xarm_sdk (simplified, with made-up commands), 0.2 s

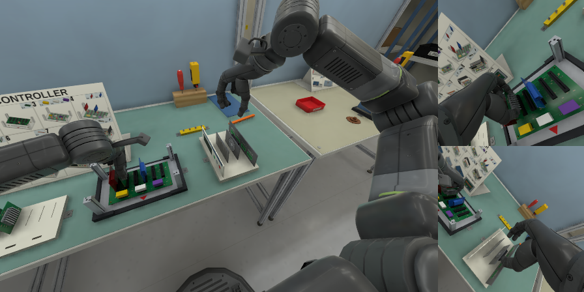R 442 -220 271, 0 0 -100, 94 34 0, 46, tips 15 16 124, 24 77 125, 6 78 125, -10 40 66, -21 40 60. L 505 128 76, -7 11 -99, -100 -1 7, 21, tips 15 -22 124, 15 -71 125, 7 -45 62, -10 -43 56, -22 -41 51. Base. Camera 99 -33 504, 65 -29 -70, -38 -92 2
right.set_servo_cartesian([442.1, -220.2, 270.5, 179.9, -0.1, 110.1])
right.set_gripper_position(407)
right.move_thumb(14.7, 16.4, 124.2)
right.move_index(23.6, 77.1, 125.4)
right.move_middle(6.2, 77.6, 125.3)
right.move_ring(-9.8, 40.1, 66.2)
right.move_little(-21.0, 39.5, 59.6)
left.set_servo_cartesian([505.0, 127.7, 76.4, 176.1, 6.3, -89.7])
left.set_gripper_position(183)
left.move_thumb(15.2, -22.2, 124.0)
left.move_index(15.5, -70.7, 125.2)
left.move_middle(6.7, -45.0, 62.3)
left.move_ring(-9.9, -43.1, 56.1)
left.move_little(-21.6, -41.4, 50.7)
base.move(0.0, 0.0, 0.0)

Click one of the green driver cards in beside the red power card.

right.set_servo_cartesian([442.0, -220.2, 270.5, 179.9, 0.0, 110.1])
right.set_gripper_position(404)
right.move_thumb(14.7, 16.7, 124.2)
right.move_index(23.6, 77.0, 125.4)
right.move_middle(6.1, 77.8, 125.3)
right.move_ring(-9.9, 40.1, 65.7)
right.move_little(-20.8, 39.5, 59.8)
left.set_servo_cartesian([502.9, 127.5, 74.5, 178.8, 6.4, -89.4])
left.set_gripper_position(45)
left.move_thumb(17.9, -50.2, 115.0)
left.move_index(19.3, -41.9, 115.4)
left.move_middle(6.7, -44.2, 62.8)
left.move_ring(-10.0, -43.3, 56.0)
left.move_little(-21.3, -41.4, 50.7)
base.move(0.0, 0.1, 0.0)
